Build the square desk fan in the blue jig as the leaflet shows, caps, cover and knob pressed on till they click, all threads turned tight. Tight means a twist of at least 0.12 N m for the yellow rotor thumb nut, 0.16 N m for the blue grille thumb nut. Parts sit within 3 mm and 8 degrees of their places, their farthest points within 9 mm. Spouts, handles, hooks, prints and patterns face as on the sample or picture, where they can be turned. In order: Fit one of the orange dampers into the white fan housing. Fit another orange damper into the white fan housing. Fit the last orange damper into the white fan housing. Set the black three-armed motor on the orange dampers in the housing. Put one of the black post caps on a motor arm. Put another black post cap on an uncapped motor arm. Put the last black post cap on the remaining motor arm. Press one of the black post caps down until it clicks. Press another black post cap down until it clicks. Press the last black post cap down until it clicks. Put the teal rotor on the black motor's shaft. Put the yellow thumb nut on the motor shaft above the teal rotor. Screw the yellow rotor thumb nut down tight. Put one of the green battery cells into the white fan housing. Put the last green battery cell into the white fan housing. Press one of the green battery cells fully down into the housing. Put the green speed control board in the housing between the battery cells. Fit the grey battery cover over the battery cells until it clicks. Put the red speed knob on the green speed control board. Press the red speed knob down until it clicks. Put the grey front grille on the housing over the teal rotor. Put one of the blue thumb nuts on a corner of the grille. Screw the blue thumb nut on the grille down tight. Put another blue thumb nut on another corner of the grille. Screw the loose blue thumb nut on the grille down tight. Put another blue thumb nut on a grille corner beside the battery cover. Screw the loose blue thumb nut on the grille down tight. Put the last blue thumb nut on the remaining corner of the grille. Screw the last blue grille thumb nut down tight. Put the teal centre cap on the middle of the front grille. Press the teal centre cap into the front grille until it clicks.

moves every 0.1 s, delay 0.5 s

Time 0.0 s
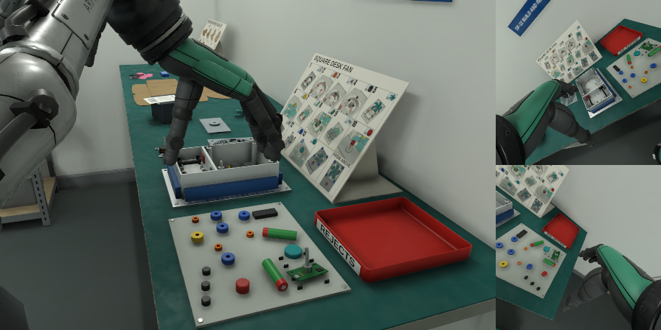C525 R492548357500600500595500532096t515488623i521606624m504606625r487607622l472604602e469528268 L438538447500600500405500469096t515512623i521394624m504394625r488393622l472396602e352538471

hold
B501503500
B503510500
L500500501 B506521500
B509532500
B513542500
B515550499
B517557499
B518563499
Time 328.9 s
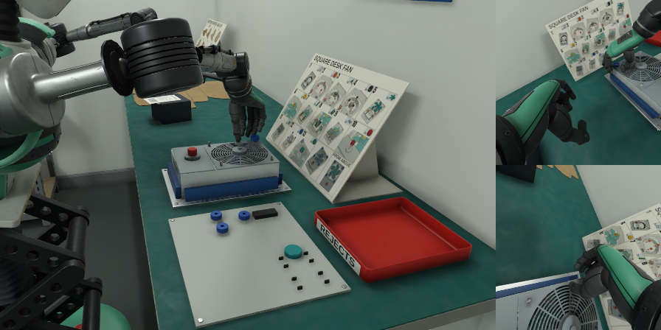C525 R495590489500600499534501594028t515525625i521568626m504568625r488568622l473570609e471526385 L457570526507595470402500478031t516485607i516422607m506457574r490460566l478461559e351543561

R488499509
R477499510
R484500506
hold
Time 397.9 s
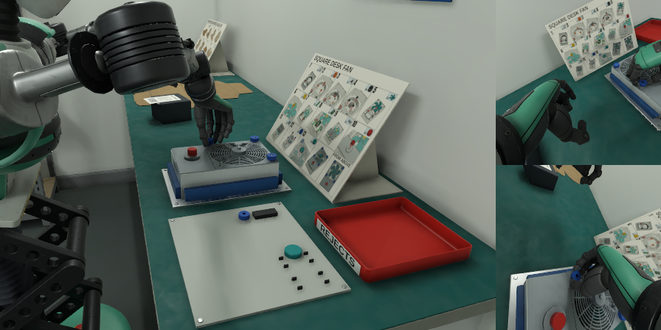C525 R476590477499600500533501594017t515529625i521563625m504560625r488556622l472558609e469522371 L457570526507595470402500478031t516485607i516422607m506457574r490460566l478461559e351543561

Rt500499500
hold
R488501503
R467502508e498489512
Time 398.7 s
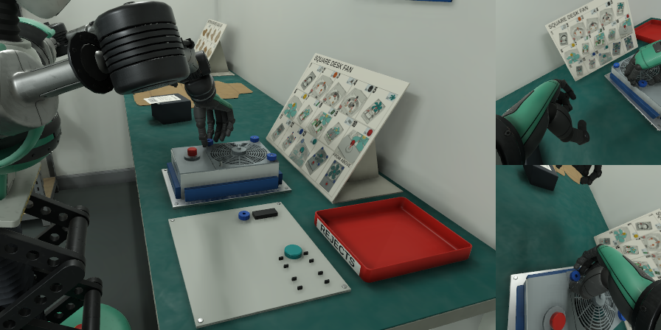C525 R476590477499600500533501594027t515526625i521568625m504567625r487568622l472570609e469522371 L457570526507595470402500478031t516485607i516422607m506457574r490460566l478461559e351543561

R546500485
R538501492m500497499r500497499
R514501503
R485500513
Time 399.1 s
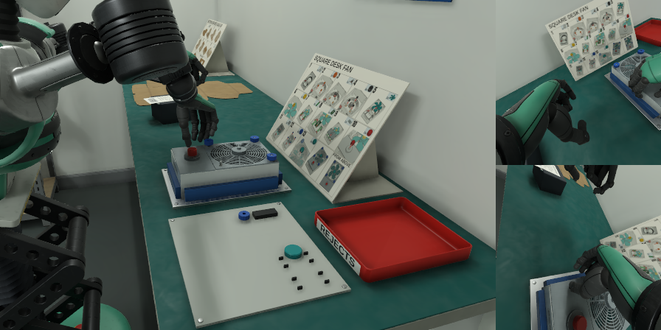C525 R466590478499600500533501594027t515526625i521568625m504567625r488569622l472570609e468519374 L457570526507595470402500478031t516485607i516422607m506457574r490460566l478461559e351543561

R463500517e499487517
R454499514
R466499504
R488500494
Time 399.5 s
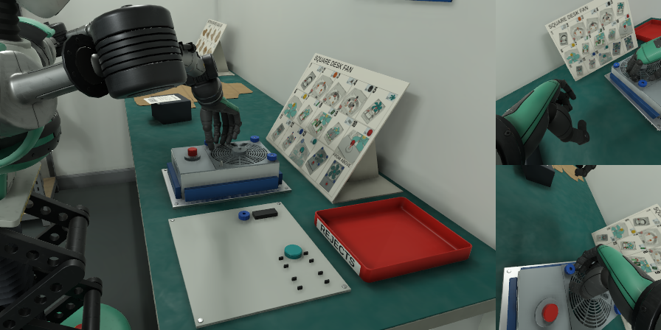C525 R481590474499600500534500594027t515526625i521568626m504568625r488568622l472570609e468522368 L457570525507595470402500478031t516485607i516422607m506457574r490460566l478461559e351543561

R516500486
R538500483
R546500485
R539501492e501507493
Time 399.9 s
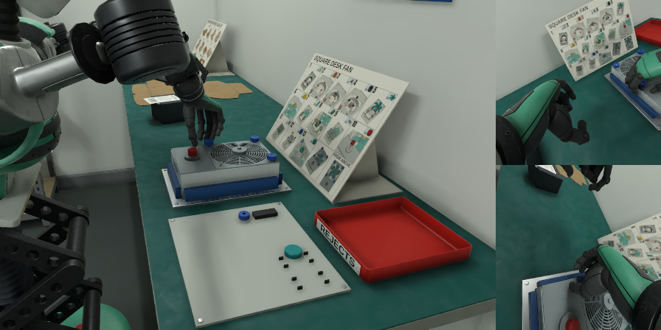C525 R467591479499600499534501594027t515526625i521568625m504568625r488568621l472570609e468519374 L457570526507595470402500478031t516485607i516422607m506457574r490460566l478461559e351543561

R515501502e501500505
R485499513e500492515
R462499517
R454500514
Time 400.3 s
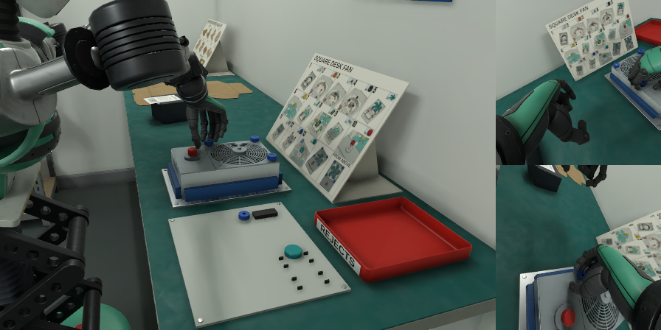C525 R477590474499600500534500594029t515526625i522571626m504570626r488569622l472570609e468522369 L457570526507595470402500478031t516485607i516422607m506457574r490460566l478461559e351543561

R466500504
R489500494
R516499487
R538500483e499506481
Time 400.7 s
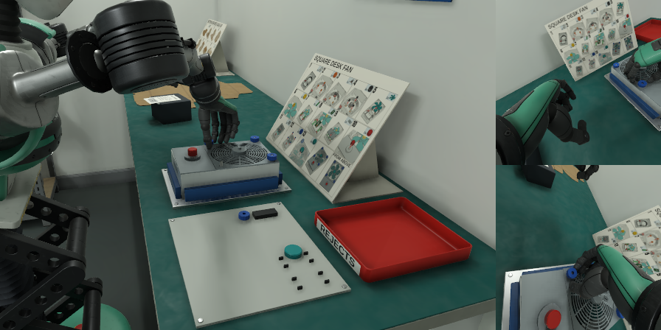C525 R474591478499600500534501594027t515526625i521568625m504568625r488568621l472570609e468520373 L457570525507595470402500478031t516485607i516422607m506457574r490460566l478461559e351544561

R546500485
R538501492
R514502503
R485500513
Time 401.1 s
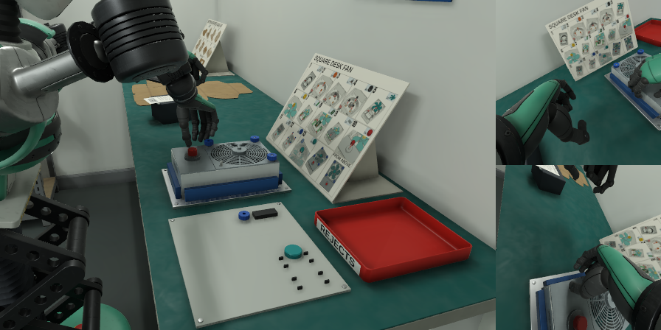C525 R467591477499600500534501594027t515526625i521568625m504568625r488569622l472570609e468518374 L457570526507595470402500478031t516485607i516422607m506457574r490460566l478461559e351544561

R463499517
R454499514e498487516
R465500504e497489509
R489500493
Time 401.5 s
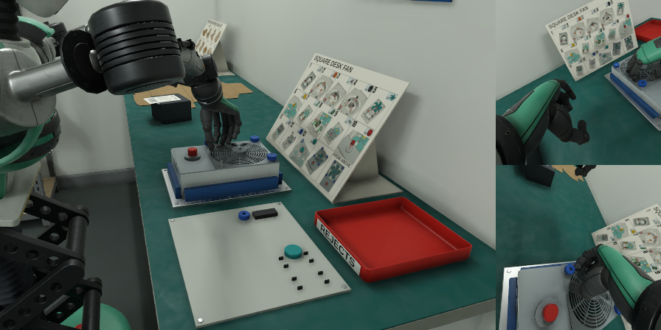C525 R481591474499600500534500594027t515526625i521568626m504568625r488568621l472570609e468521369 L457570525507595470402500478031t516485607i516422607m506457574r490460566l478461559e351543561

R517500486
R539500483
R546500486
R538501492
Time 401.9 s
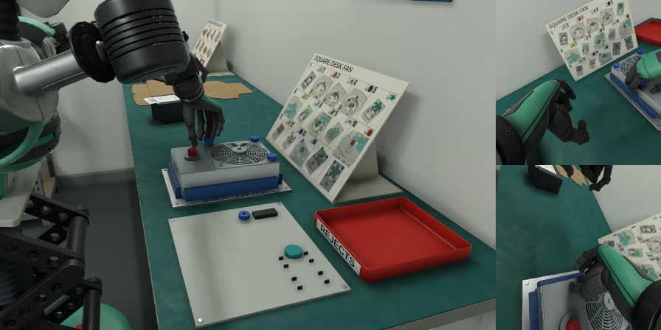C525 R466591479499600499534501594027t515526625i521568625m504568625r488568621l472570609e468517375 L457570526507595470402500478031t516485607i516422607m506457574r490460566l478461559e351543561

R514500502
R484500513e500492515
R463499517e498485519
R454500514
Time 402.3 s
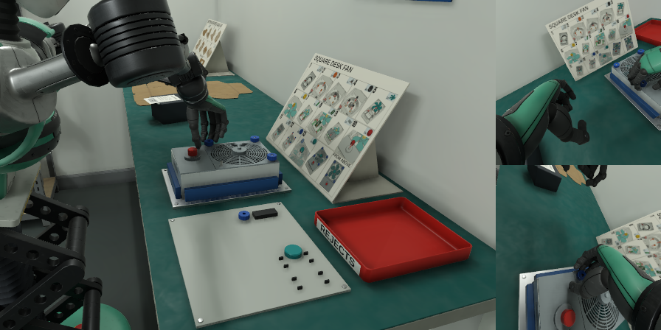C525 R477590474499600500534500594029t515526625i522571626m504570626r488569622l472570609e468521369 L457570526507595470402500478031t516485607i516422607m506457574r490460566l478461559e351543561

R466499505
R489500494
R517500486
R538500482
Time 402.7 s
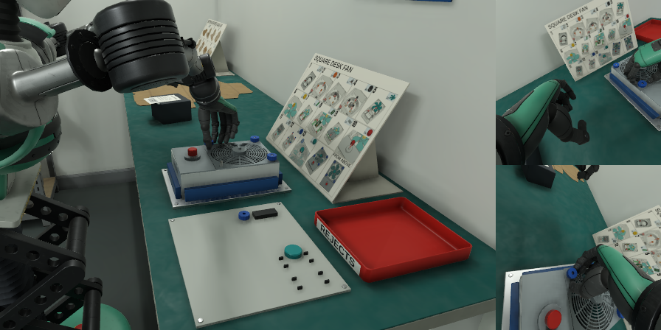C525 R477591477499600500534501594027t515526625i521568625m504568625r488568621l472570609e468521371 L457570525507595470402500478031t516485607i516422607m506457574r490460566l478461559e351543561

R545500485
R538501492e501506495
R516501501e501500505
R489499510
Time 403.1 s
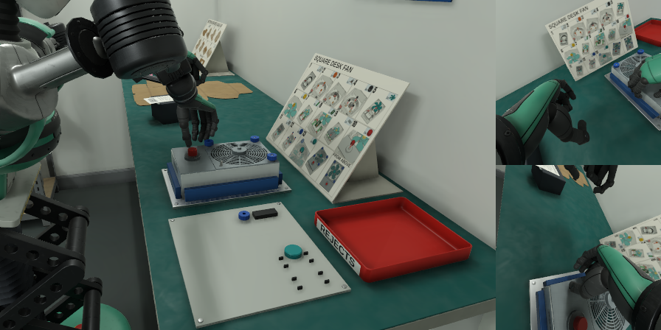C525 R467591478499600500534501594027t515526625i521568625m504568625r488568622l472570609e467517374 L457570526507595470402500478031t516485607i516422607m506457574r490460566l478461559e351543561

R477499511
R484500506
hold
hold
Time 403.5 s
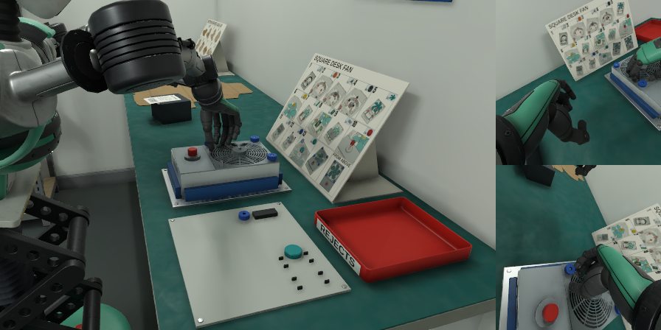C525 R481591474499600500534501594027t515526625i521569626m504568625r488568621l472570609e468521369 L457570525507595470402500478031t516485607i516422607m506457574r490460566l478461559e351543561

hold
hold
R479499506
R463500509
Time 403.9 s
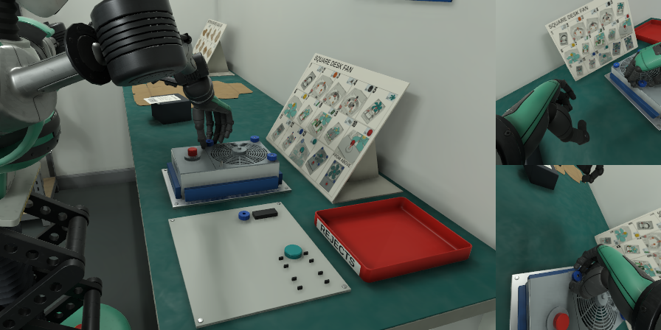C525 R475591477499600500534501594027t515526625i521568625m504568625r488568621l472570609e468519372 L457570526507595470402500478031t516485607i516422607m506457574r490460566l478461559e351543561

R472500503e498493506
R499500492e498498492
R528500484e499505482
R545499483e500509482
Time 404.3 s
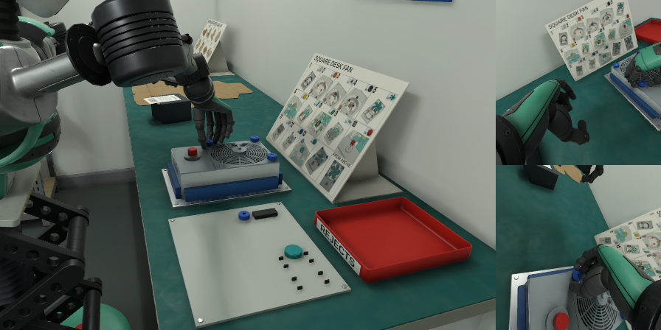C525 R475591477499600500534501594027t515526625i521568625m504568625r488568621l472570609e468519372 L457570526507595470402500478031t516485607i516422607m506457574r490460566l478461559e351543561

R543500489
R527501497m500496499
R498501508
R473500516
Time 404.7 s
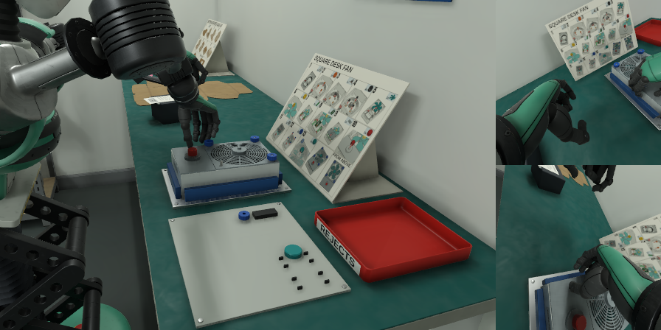C525 R468591477499600500534500594027t515526625i521568625m504568625r488571622l472570609e467517374 L457570526507595470402500478031t516485607i516422607m506457574r490460566l478461559e351543561

R457499516e498487519
R457499510e497488516
R477500499e497492503
R502500490
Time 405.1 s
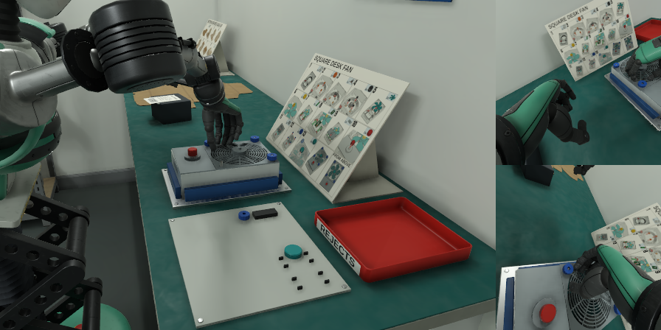C525 R482591474499600500534500594027t515526625i521568626m504568625r488568621l472570609e468521369 L457570525507595470402500478031t516485607i516422607m506457574r490460566l478461559e351543561

R529500484
R544500483
R543501488
R528501497
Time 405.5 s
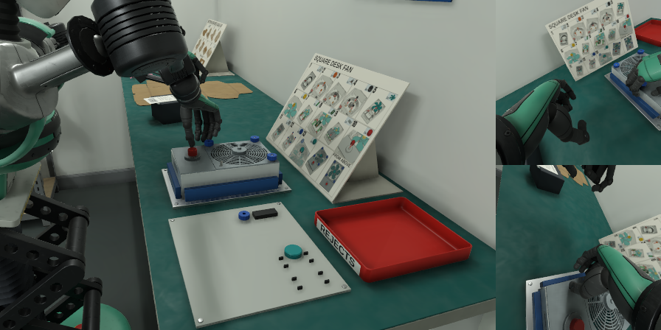C525 R466591479499600499534501594027t515526625i521568625m504568625r488568621l472570609e467517375 L457570526507595470402500478031t516485607i516422607m506457574r490460566l478461559e351543561

R498501508
R472499516e499489518
R457499516e497484518
R458499510
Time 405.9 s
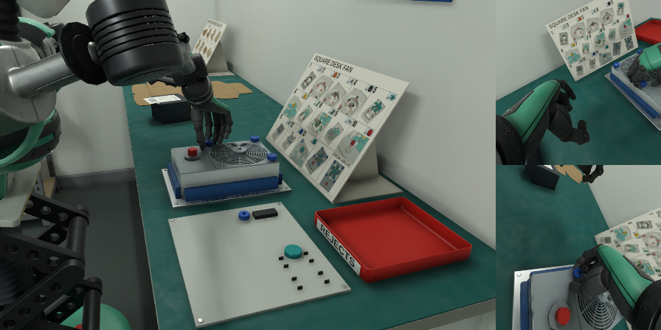C525 R477591474499600500534500594029t515526625i522571626m504569626r488569622l472570609e467519370 L457570526507595470402500478031t516485607i516422607m506457574r490460566l478461559e351543561

R477500499
R502500490
R529500484
R544500483
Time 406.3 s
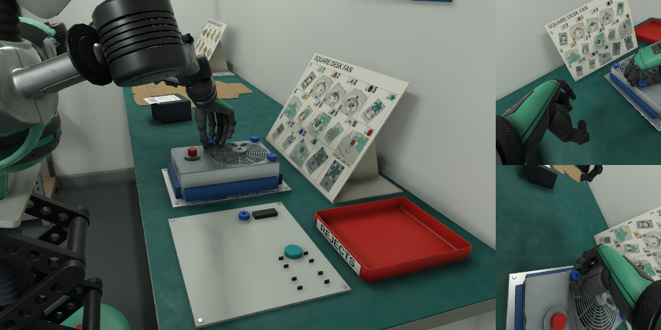C525 R475591478499600500534501594027t515526625i521568625m504568625r488568621l472570609e468519372 L457570525507595470402500478031t516485607i516422607m506457574r490460566l478461559e351543561

R542501488
R528501497e502506499
R499500508e501497511
R473499516e499489518
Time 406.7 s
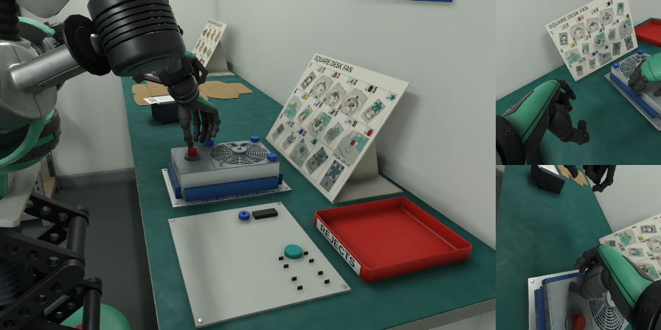C525 R470591476499600500534500594027t515526625i521568625m504568625r488572622l472570609e467517372 L457570526507595470402500478031t516485607i516422607m506457574r490460566l478461559e351543561

R457499516e497485518
R457500510
R477499499
R501500490
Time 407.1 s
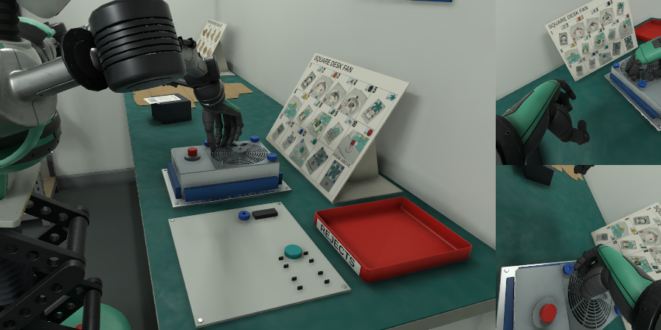C525 R482591474499600500534500594027t515526625i521568625m504568625r488568621l472570609e468520369 L457570525507595470402500478031t516485607i516422607m506457574r490460566l478461559e351543561

R529500484
R544500483
R543501489
R528501497e502505501
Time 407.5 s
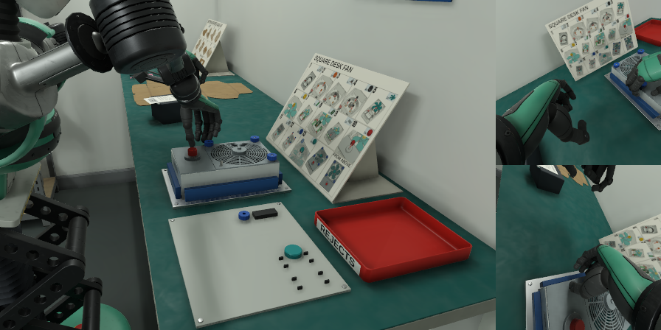C525 R466591479499600499534501594027t515526625i521568625m504568625r488568621l472570609e467515376 L457570526507595470402500478031t516485607i516422607m506457574r490460566l478461559e351543561

R499500508e500495511
R472499516
R456500516
R458499510
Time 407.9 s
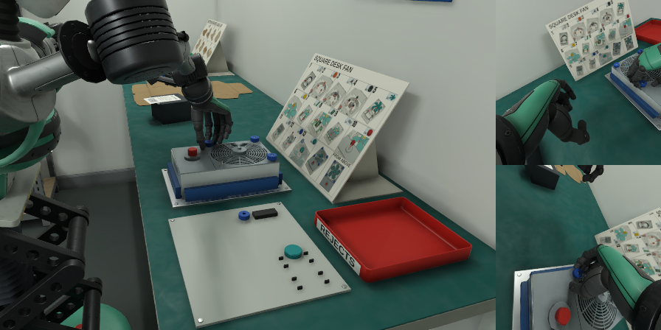C525 R477591474499600500534500594029t515526625i522571626m504569626r488569622l472570609e467518370 L457570526507595470402500478031t516485607i516422607m506457574r490460566l478461559e351543561

R477500499
R502500489
R529500484e500506481
R544500483e500508482
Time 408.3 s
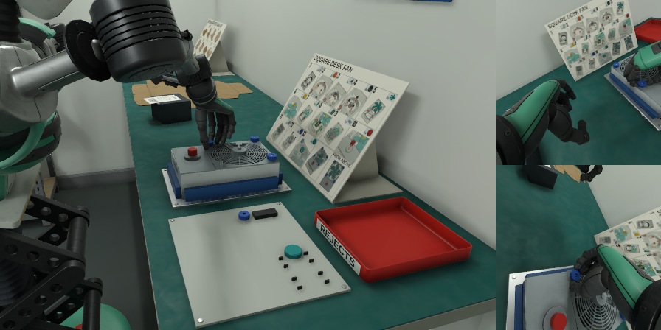C525 R472591478499600499534501594027t515526625i521568625m504568625r488568621l472570609e467516375 L457570526507595470402500478031t516485607i516422607m506457574r490460566l478461559e351544561

R542501489
R528502497
R499500508
R473500515i500499500
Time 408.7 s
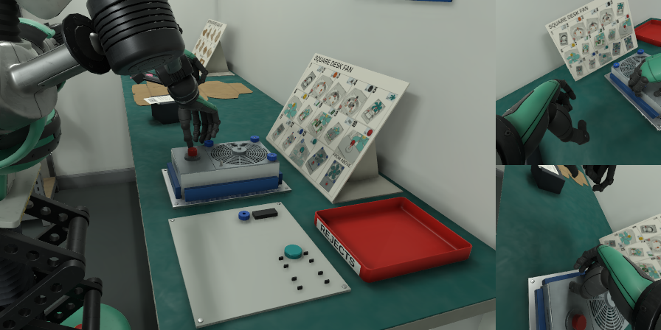C525 R470591476499600500534500594027t515526625i521568625m504568625r488572622l472570609e467516372 L457570526507595470402500478031t516485607i516422607m506457574r490460566l478461559e351543561

R457500516e497485518
R457500511
R476500500
R502500489
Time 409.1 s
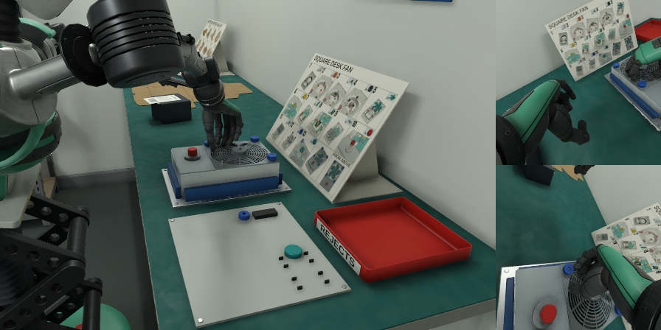C525 R481591475499600500534500594027t515526625i521568625m504568625r488568621l472570609e468519371 L457570525507595470402500478031t516485607i516422607m506457574r490460566l478461559e351543561

R529500483500500501500
R544500483
R543501489
R528501497
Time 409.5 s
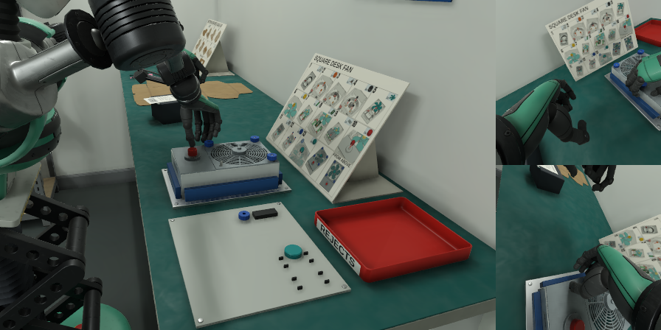C525 R466591479499600499534501594026t514526625i521567625m504568625r488568621l472570609e467515376 L457570526507595470402500478031t516485607i516422607m506457574r490460566l478461559e351543561

R502500505e500496508
R480500511
R479500509
hold
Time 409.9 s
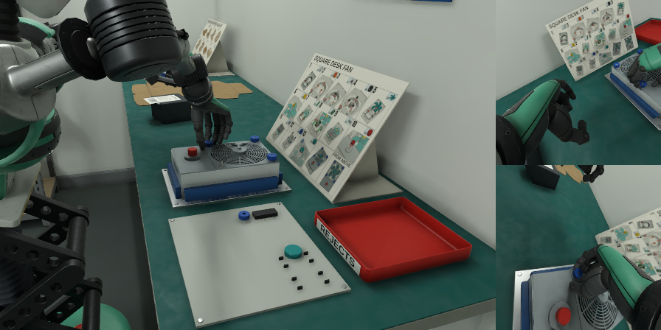C525 R477591474499600500533501594029t515526625i522571626m504570626r488569622l472570609e467517371 L457570526507595470402500478031t516485607i516422607m506457574r490460566l478461559e351543561

hold
Ri500501500
hold
hold
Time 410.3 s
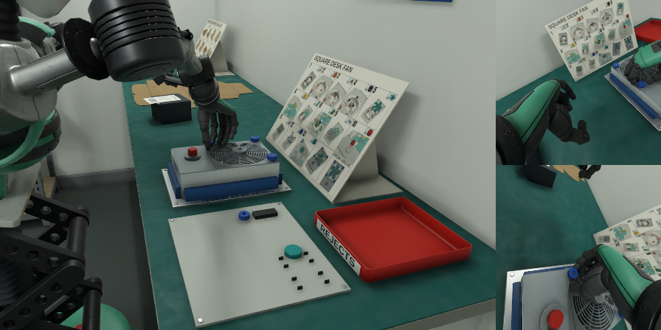C525 R477591476499600500534501594026t515526625i521567625m504568625r488568621l472570609e467517372 L457570525507595470402500478031t516485607i516422607m506457574r490460566l478461559e351543561

R500495500t500499500
R500490500
R500488499500503500500
R500491498500505500500
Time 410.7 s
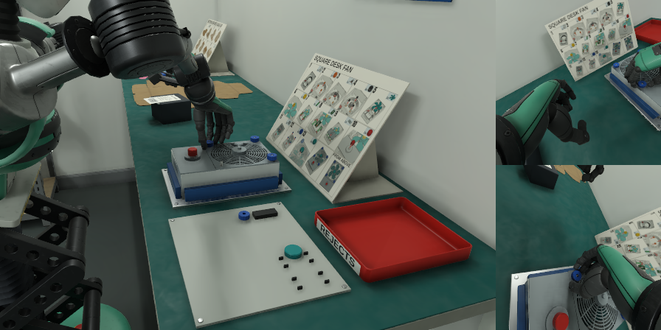C525 R476591477499600500534501594026t515526625i521568625m504568625r488568621l472570609e467517373 L457570525507595470402500478031t516485607i516422607m506457574r490460566l478461559e351543561

hold
R501498499
hold
hold
hold
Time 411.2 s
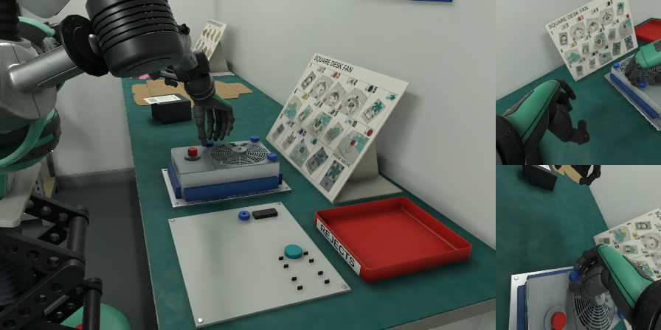C525 R476589476498600499535501594027t515525625i521568625m504568625r488568621l472570609e467516372 L457570525507595470402500478031t516485607i516422607m506457574r490460566l478461559e351543561

R499500500t500504500i500497500m500497500r500498500l500497500
R499501500t500506500i500495500m500495500r500492500l500495500
Rt500506500i500495500m500495500r500495500
Rt500505500i500494500m500495500r500495500l501495500
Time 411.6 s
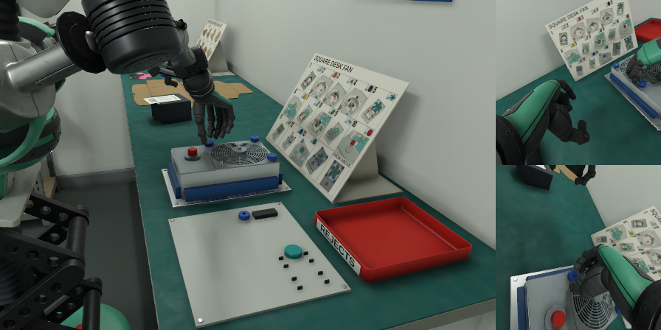C525 R476587476499600499538501592027t515525625i521568625m504568625r488568621l472570609e466515372 L457570526507595470402500478031t516485607i516422607m506457574r490460566l478461559e351543561

Rt500505500i500494500m500495500r500496500l501495500
R500500500t500507498i500496499m500498499l500495500
R500504499t502524491i499488495m500493497
R500509499t500505498i500496499m500498499
R499511499t502513495i499492498m500496499
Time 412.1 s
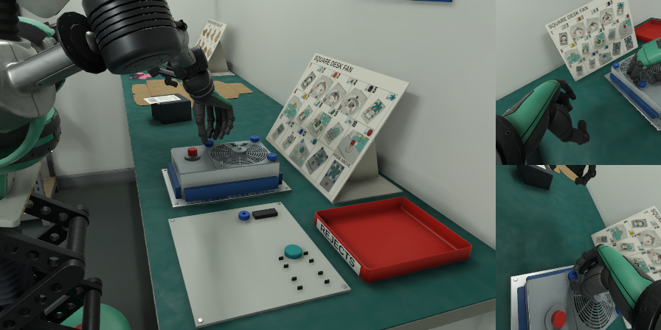C525 R476588476499600499538501592018t515530625i521564626m504563625r488562622l472566609e466515372 L457570526507595470402500478031t516485607i516422607m506457574r490460566l478461559e351543561

R499512498499503500500t501504499i500497500m500500501
R499513498499518500500t501504499e502502507
R499513498498534501500t502513494i500494498m500498499e502499516
R499513499498544501500t502510496i500496499m500498500e501495527
